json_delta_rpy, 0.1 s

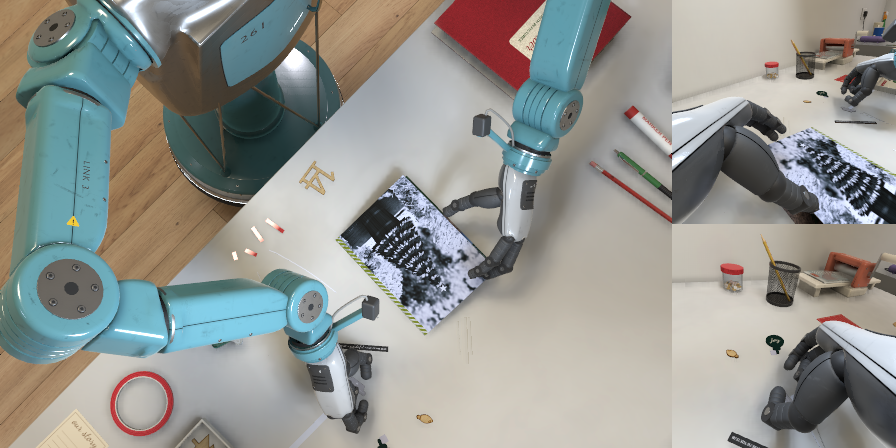R 635 -299 772, 41 29 -87, 59 -80 2, 15, tips 17 26 106, 18 68 107, 6 43 75. L 595 -43 803, -24 -61 -76, -89 45 -8, 84, tips 15 3 125, 21 -97 125, 4 -97 125. Camera 567 -278 1680, -14 14 -98, 73 68 -1

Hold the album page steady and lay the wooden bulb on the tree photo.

{"right": {"position": {"x": 5.7, "y": 1.4, "z": 0.9}, "rotation": {"roll": 0.0, "pitch": 0.0, "yaw": 1.0}, "grip": 0.13, "thumb": {"thumb_x": 0.1, "thumb_y": 3.5, "thumb_z": 0.0}, "index": {"index_x": 0.2, "index_y": -1.9, "index_z": 0.2}}, "left": {"position": {"x": -1.2, "y": 0.2, "z": 0.0}}}
